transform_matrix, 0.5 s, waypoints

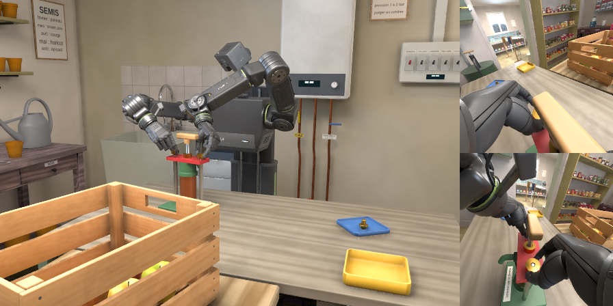R 563 -19 1041, -40 29 -87, 56 83 2, 11, tips 13 23 104, 12 56 105, 6 38 53, -8 35 47, -18 35 43. L 568 90 1041, 49 -10 -86, -23 -97 -2, 11, tips 12 -23 104, 13 -55 105, 5 -37 53, -9 -35 48, -18 -34 44. Base. Camera 1690 733 1302, -88 -42 -20, -43 90 1
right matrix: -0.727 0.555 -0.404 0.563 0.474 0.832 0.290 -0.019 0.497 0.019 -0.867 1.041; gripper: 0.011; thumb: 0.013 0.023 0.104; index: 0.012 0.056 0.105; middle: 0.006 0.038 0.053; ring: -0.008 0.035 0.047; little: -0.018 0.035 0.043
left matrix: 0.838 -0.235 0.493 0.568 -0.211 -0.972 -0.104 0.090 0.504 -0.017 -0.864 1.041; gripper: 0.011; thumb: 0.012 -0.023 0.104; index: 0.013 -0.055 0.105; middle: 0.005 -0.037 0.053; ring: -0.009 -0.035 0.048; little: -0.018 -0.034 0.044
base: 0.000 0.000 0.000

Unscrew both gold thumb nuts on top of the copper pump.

right matrix: -0.712 0.579 -0.398 0.563 0.493 0.815 0.304 -0.019 0.500 0.020 -0.866 1.041; gripper: 0.013; thumb: 0.012 0.022 0.104; index: 0.013 0.057 0.105; ring: -0.009 0.036 0.047
left matrix: 0.837 -0.248 0.489 0.568 -0.224 -0.969 -0.107 0.089 0.500 -0.020 -0.866 1.041; gripper: 0.012; thumb: 0.011 -0.022 0.104; index: 0.013 -0.056 0.105; ring: -0.009 -0.034 0.048; little: -0.018 -0.033 0.043
